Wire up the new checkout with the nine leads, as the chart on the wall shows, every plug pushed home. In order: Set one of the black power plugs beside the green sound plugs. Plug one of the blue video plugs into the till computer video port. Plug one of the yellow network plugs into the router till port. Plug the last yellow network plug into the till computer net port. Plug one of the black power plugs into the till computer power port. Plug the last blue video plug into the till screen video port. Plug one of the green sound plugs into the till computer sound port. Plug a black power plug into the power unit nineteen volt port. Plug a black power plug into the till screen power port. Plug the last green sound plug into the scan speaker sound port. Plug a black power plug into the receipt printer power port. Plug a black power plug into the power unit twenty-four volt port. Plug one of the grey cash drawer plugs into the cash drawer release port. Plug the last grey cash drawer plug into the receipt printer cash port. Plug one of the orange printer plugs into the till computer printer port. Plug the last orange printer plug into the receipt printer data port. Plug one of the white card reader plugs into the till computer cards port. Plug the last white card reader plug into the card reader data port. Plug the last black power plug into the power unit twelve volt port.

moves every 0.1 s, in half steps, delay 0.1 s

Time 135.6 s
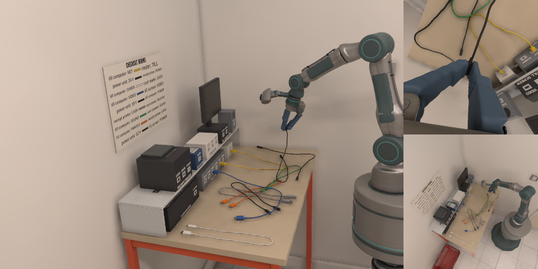C518 R594645699475594523404479484008e675549624

R486406447518466496500
R485406448519468499500
R484406450521468500500
R486404451521468503500
R487402454522468505500
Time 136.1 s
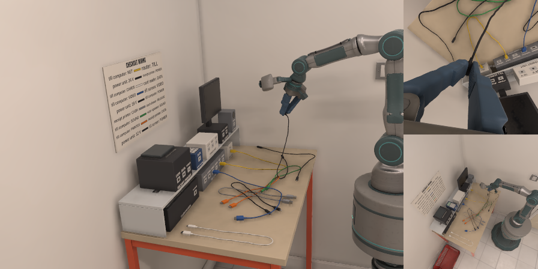C518 R590623687470590532411486456008e688547612

R488400456523470508500
R487400458522470510500
R485398457522470514500
R485398457521470516500
R487398458523470517500
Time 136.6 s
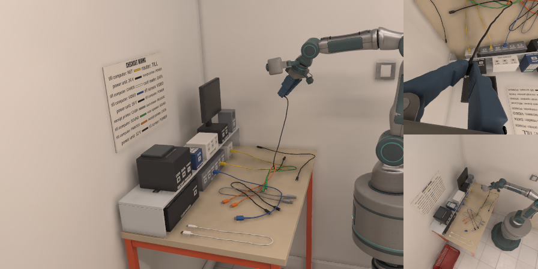C518 R586597675452579539428491431008e702548605

R486398460521470516500
R488396464520474518500
R490394469517476519500
R491392475516480520500
R492390482514486519500
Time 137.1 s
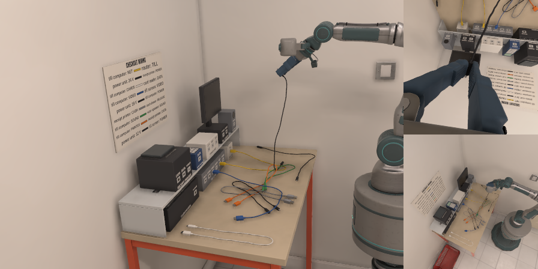C518 R582567666431561538449496414008e710550601

R494388485513488518500
R495388488513490518500
R497388489513490518500
R495390488513490518500
R496396491511490517500
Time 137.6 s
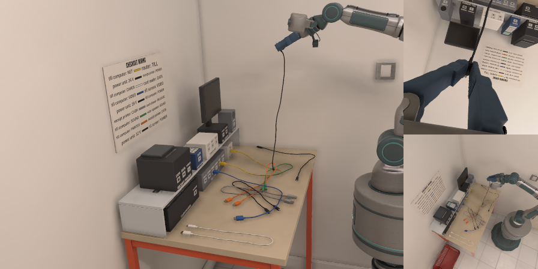C518 R581541663420547537457498410008e710550601

R496408491509492517500
R497430494508494514500
R500452496506496510500
R502474497
R504488497501498503500
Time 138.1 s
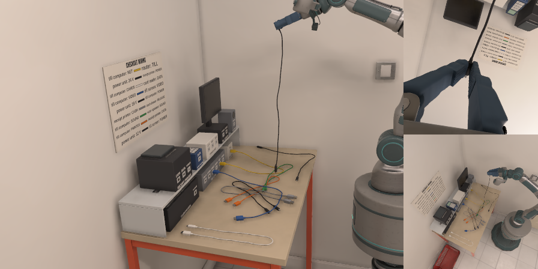C518 R580523661413535535463500407008e708549602

R501496498
hold
hold
hold
hold
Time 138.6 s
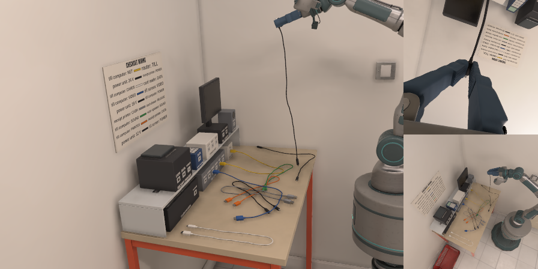C518 R580523661413534534463500407008e708549602

hold
hold
R504498500
hold
R505498498
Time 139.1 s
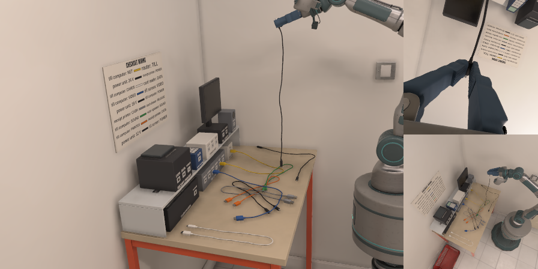C518 R580523661413534534463500407008e708549602

hold
hold
hold
hold
hold
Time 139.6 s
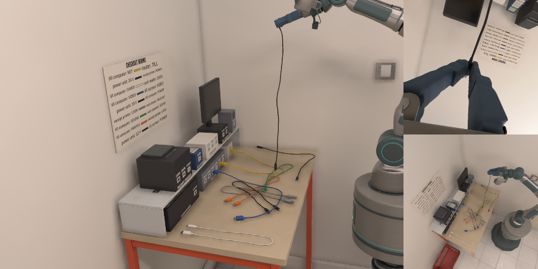C518 R580523661413534534463500407008e708550602

hold
hold
hold
hold
hold
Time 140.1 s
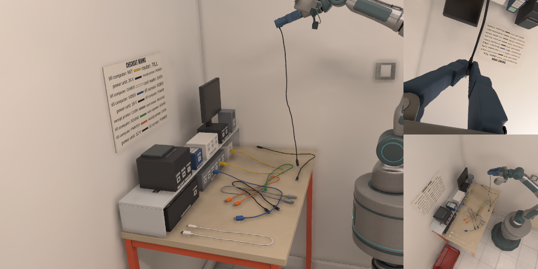C518 R580523661413534534463500407008e708550602

hold
hold
hold
hold
hold
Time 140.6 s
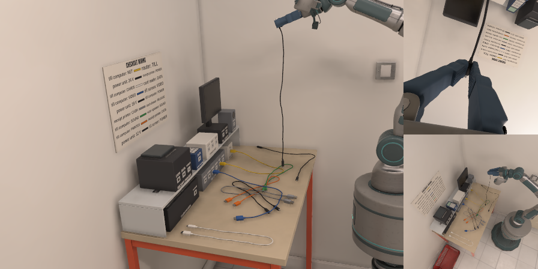C518 R580523661413534534463500407008e708550602

hold
hold
hold
hold
hold
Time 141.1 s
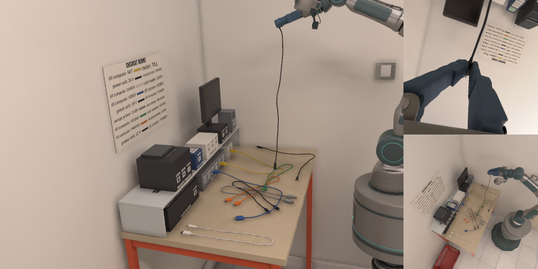C518 R580523661413534534463500407008e708550602

hold
hold
hold
hold
hold
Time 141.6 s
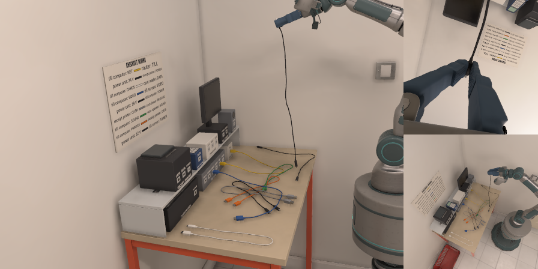C518 R580523661413534534463500407008e708550602

hold
hold
hold
hold
hold
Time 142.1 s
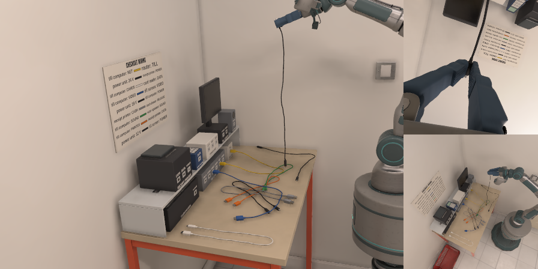C518 R580523661413534534463500407008e708550602

hold
hold
hold
hold
hold
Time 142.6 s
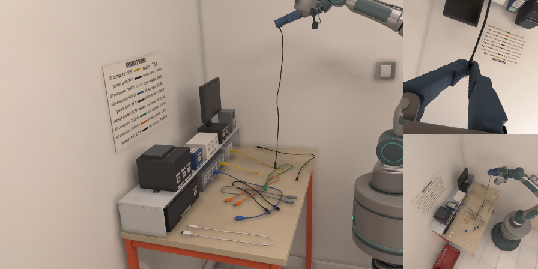C518 R580523661413534534463500407008e708550602

hold
hold
hold
hold
hold
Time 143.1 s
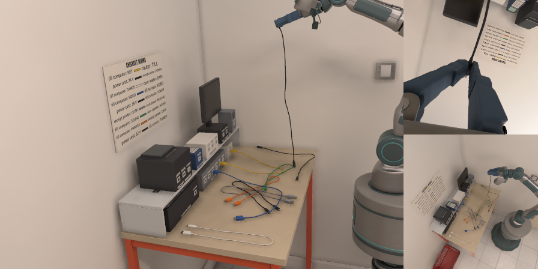C518 R580523661413534534463500407008e708550602

hold
hold
hold
hold
hold
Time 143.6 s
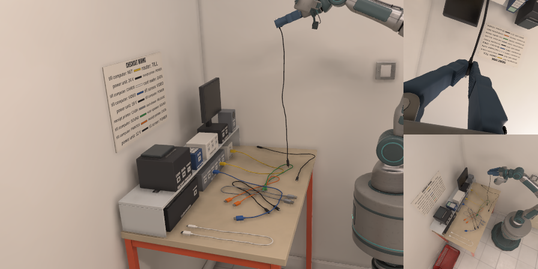C518 R580523661413534534463500407008e708550602

hold
hold
hold
hold
hold
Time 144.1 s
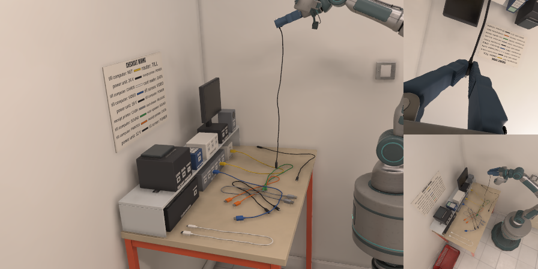C518 R580523661413534534463500407008e708550602

hold
hold
hold
hold
hold
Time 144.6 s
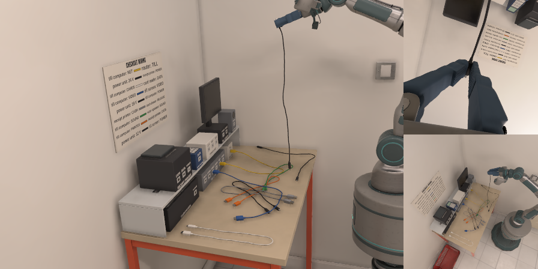C518 R580523661413534534463500407008e708550602

R499498511
R493498526
R483498552
R477498574
R471498589
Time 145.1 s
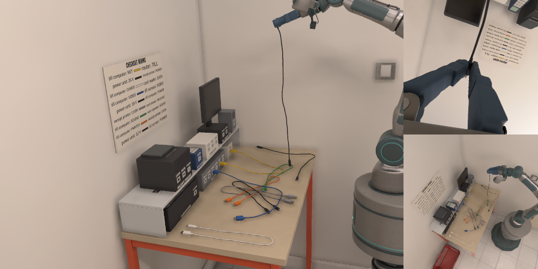C518 R577523669413535534464500407008e701548604

R470498595
R469498597
R469498597
R470496595
R470496595
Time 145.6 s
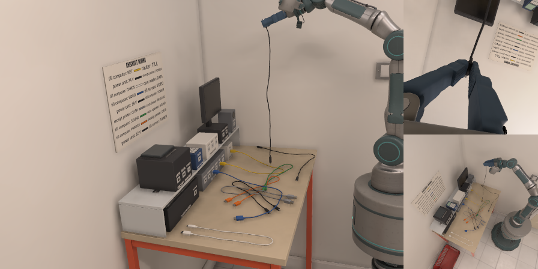C518 R569523694413535534464500407008e683547617

R470496595
R468496594
R467496596
R469500593
R477512583
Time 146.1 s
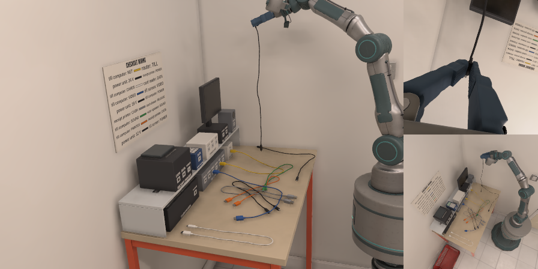C518 R560523720413536534464500407008e665554640

R487524568
R501546544500502500500
R514570524499500497500
R528584504498498495500
R539590496498496492500
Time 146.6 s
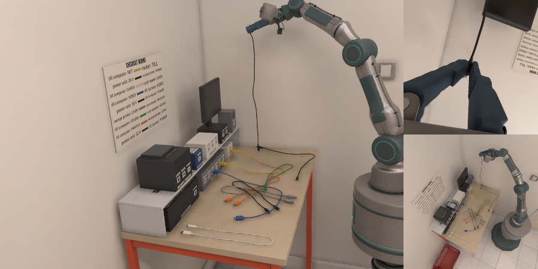C518 R560538734413536533464500407008e667554642

R547590485497492489500
R555584476497486489500
R563578469496482486500
R567576466495478484500
R568576464495478484500
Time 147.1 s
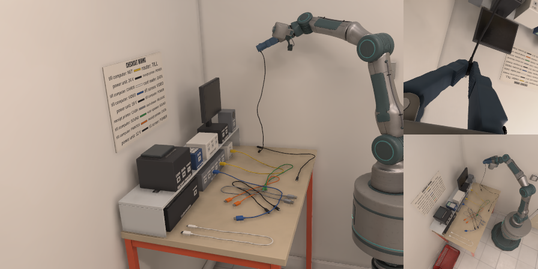C518 R573558729413544523474500403008e676550634

R568576464495478484500
R567574462498478483500
R565574461498476483500
R559576455497472480500
R553578449497468477500
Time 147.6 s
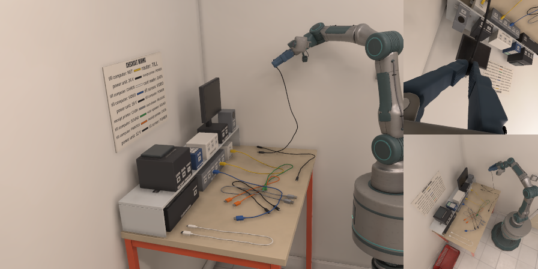C518 R590578720417555505495500400008e681549630

R545578440497464476500
R540580433499462477500
R536580431500460475500
R536580431503460474500
R537580434503458474500
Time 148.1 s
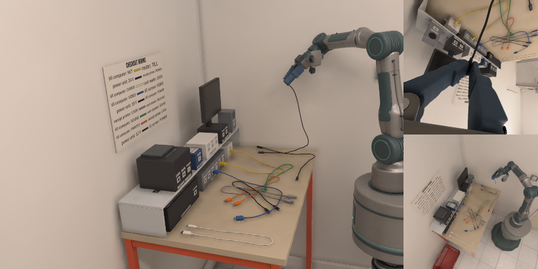C518 R602602703434572478530498405008e681549630

R538578432505458475500
R532578433507460474500
R526578432512462475500
R516580434514464476500
R509580434515466476500
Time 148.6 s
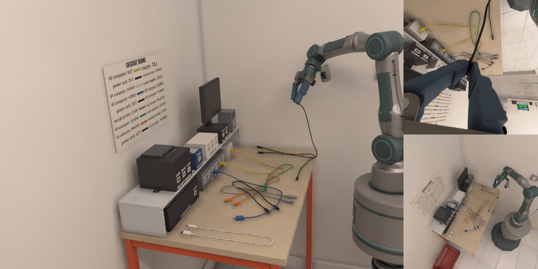C518 R609623686461585465560495420008e679549628

R505580434518466480500
R503578433520468481500
R503578433520468481500
R502578435520468484500
R501582436519470486500
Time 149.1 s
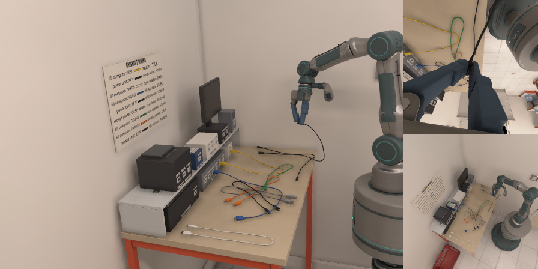C518 R609643671485595471579494439007e678548623

R501584436521474487500
R500590434520478488500
R498596433519482490500
R497600432517484491500
R497600432516486493500
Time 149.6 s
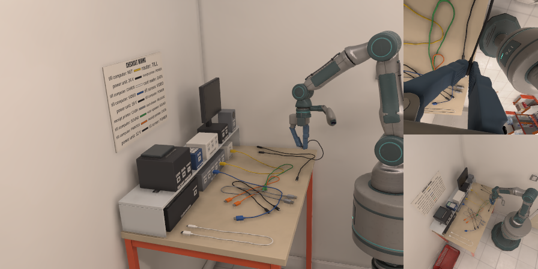C518 R608667654500599488590494456007e673549621

R495590431515488494500
R494576428512490495500
R489554425507494499500
R485536423503498499500
R483524427
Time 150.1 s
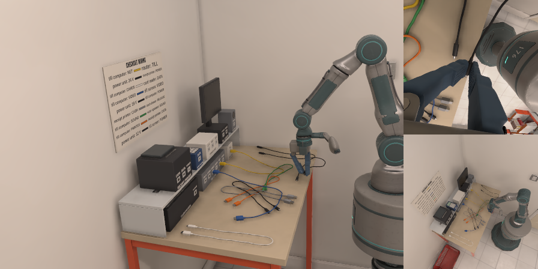C518 R606688635505600499593495464007e661551619

R484518434
R490510451
R494504469
R498500487
hold
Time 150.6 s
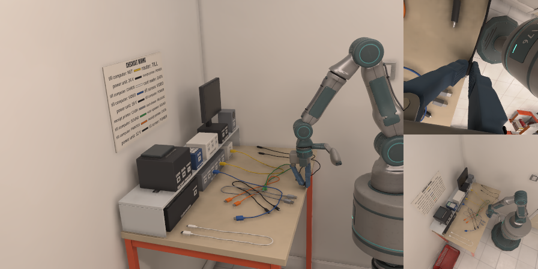C518 R602692622506600499593494464007e656552616

hold
hold
hold
hold
R502496501
hold
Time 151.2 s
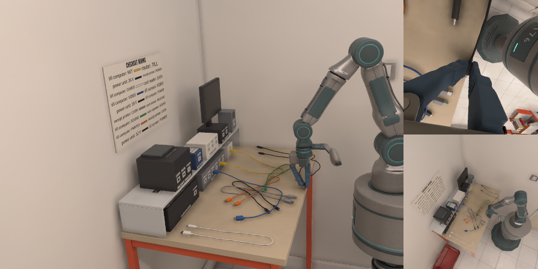C518 R602692622506600499593494463007e657552616

hold
R502498501
hold
R502500501
R503504499
R503510499
R504516497
R505518498
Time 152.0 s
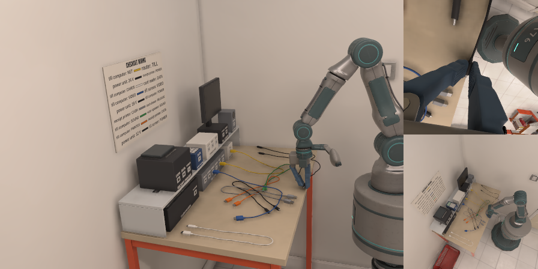C518 R602694622506600499593494463007e655553616

R504514500
R499506502
R496500503
R495500502
hold
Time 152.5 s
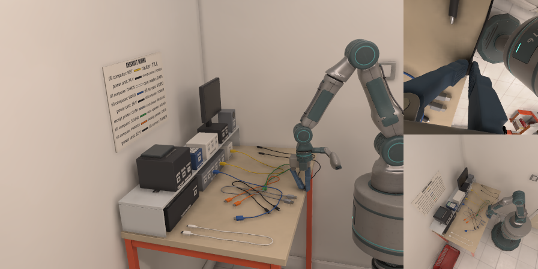C518 R602696622506600498593494463007e652554616

hold
R499500502499500502507
hold
R499500502502500501500
hold
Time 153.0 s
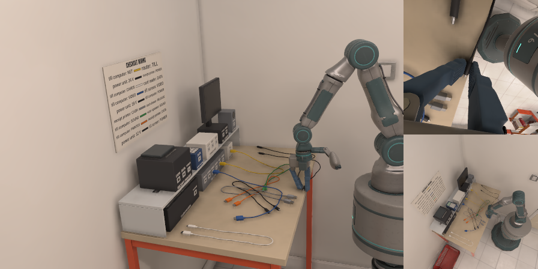C518 R602696622506600498593494464015e652554616

R499500502494500503500
R503502504482502508500
R503502506473502512500
R505498507470502513500
R505494507470502513500
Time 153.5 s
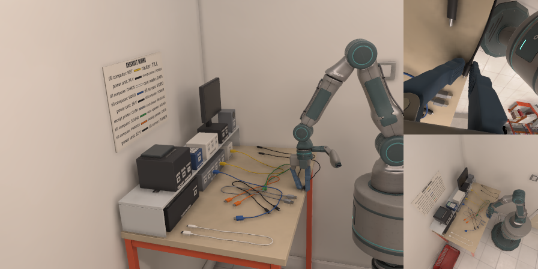C518 R603696623498598479593494464015e654554621

R505494507471502511500
R504494505476502510500
hold
hold
R501498498
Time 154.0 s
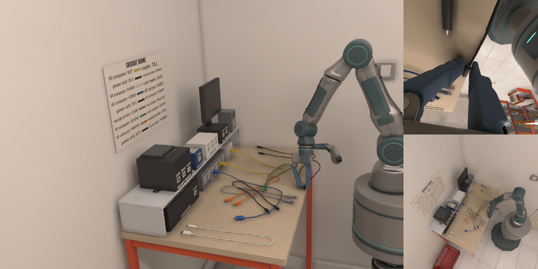C518 R603696624493594466593494464015e654554627

R500498500500500500500
hold
hold
R502500501500500500497
R503502502500500500485
R502504501
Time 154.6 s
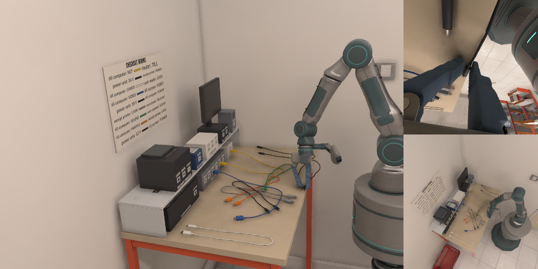C518 R603696624493594466593494464014e653554627

hold
R502502501
hold
hold
R502492501
